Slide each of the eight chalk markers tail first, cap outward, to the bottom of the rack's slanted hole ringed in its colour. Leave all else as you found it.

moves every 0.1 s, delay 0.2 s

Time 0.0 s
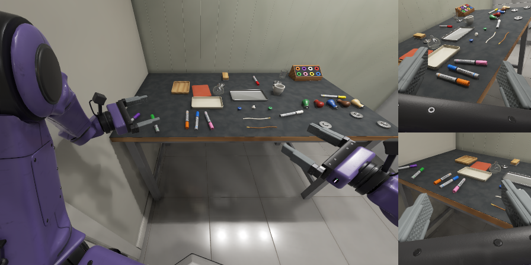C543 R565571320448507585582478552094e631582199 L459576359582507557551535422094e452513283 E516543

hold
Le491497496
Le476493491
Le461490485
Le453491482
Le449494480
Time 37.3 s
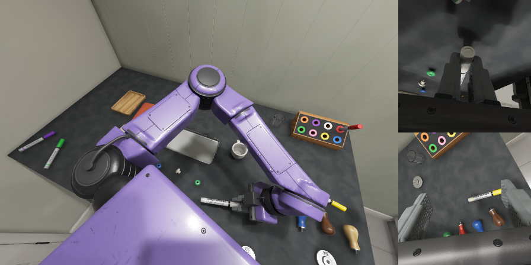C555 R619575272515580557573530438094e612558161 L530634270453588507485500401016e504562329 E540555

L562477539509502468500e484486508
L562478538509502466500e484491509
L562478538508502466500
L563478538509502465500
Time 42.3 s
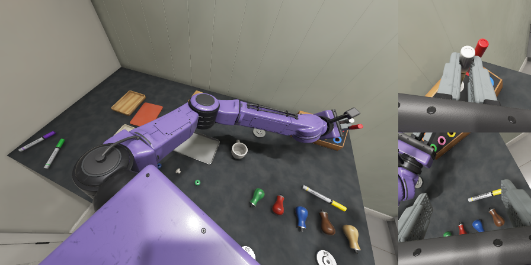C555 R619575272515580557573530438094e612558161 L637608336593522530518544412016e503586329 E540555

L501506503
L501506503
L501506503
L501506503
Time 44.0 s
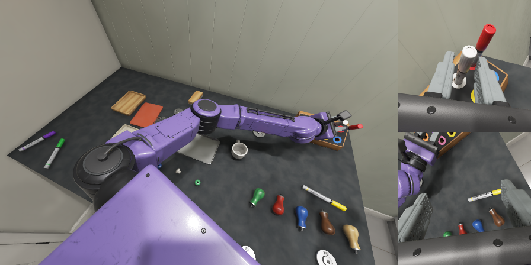C555 R619575272515580557573530438094e612558161 L638614340593522530518544412030e504589327 E540555

L499499500
hold
hold
hold
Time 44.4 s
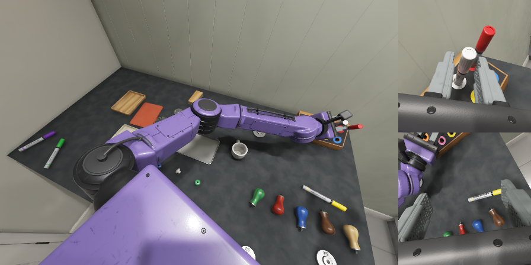C555 R619574272515580557573530438094e612558161 L638613339593522530518544412030e504589327 E540555

hold
L492498497
L483496496
L470494496
L458493499499500500500
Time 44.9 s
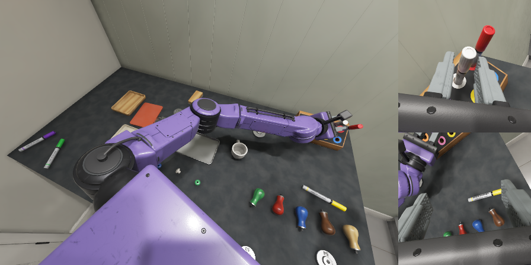C555 R619575272515580557573530438094e612558161 L637613339593522530518544412030e504589328 E540555

L445495507498500501500
L436498517497501502516e439496533
L430500525496501503500
L427502528495501504500
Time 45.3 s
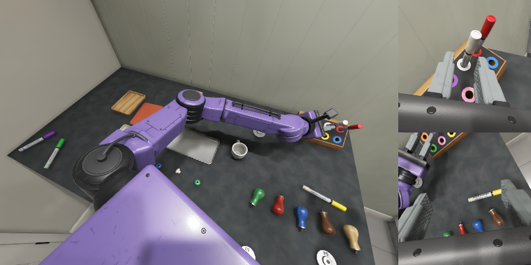C555 R619575272515580557573530438094e612558161 L623611339593523529518543411030e492588336 E540555

L425502525493500506500
L424503521492500508500
L423503516490500509500
L422504513488500510500
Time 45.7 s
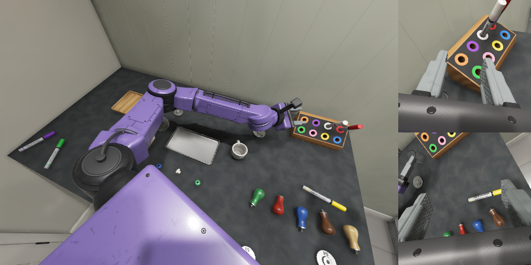C555 R619575272515580557573530438094e612558161 L598612348592529527515538409046e469585346 E540555

L423504511487500511500
L424505509486500512500
L426505507486499513500e438479483
L428504506487499513500
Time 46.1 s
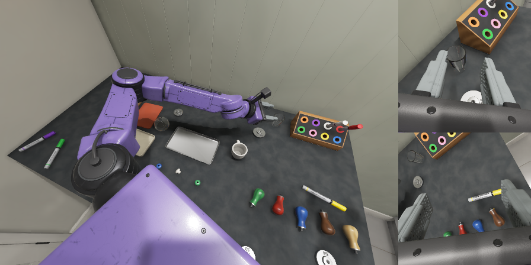C555 R619575272515580557573530438094e612558161 L573613352587543523512527404046e445576347 E540555

L427504505487498513500
L425504504487498513500
L423504503486498513500e443511462
L421504502486498514500
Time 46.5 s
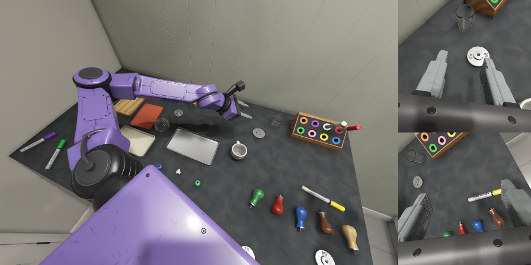C555 R619576272515581557573530438094e612558161 L548616355580558517511514402046e424571340 E540555

L420504502486498514500
L420503502486497515500
L420503502487497515500
L420503501487496515500
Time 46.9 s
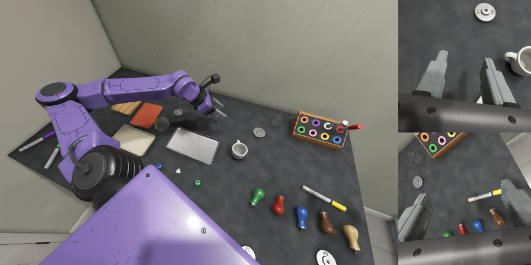C555 R619575272515580557573530438094e612558161 L522616356569571510513501401046e405574327 E540555

L420504501487496516500
L419504502488495516500
L418503502488495516500
L417503501489495516500
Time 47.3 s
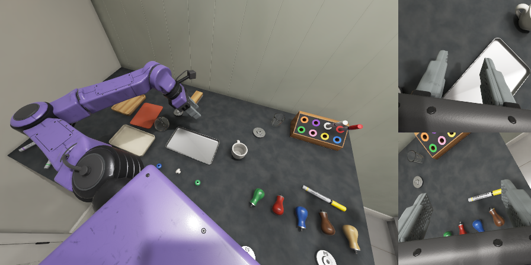C555 R619575272515580557573530438094e612558161 L495617357556583502518490402046e394579313 E540555

L417502501489495517500
L416502501489494518500
L416502501490494518500
L416502500490494518500
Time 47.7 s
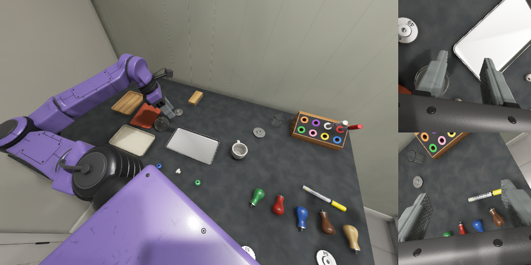C555 R619575272515580557573530438094e612558161 L468618357541591494527482405046e388581301 E540555

L416502500491494518500
L416502500491494518500
L416502500492494518500
L415501499492493518500
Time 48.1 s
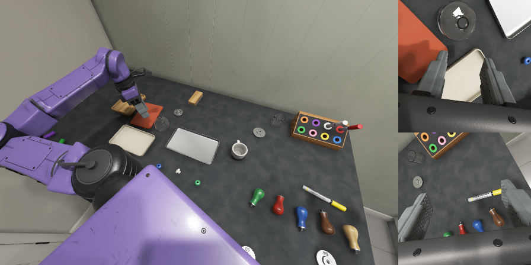C555 R619575272515580557573530438094e612558161 L440619357523596486537478410046e386577293 E540555

L415501499493493519500
L415501498493493519500e502469495
L415502498494494519500
L415502497494494519500
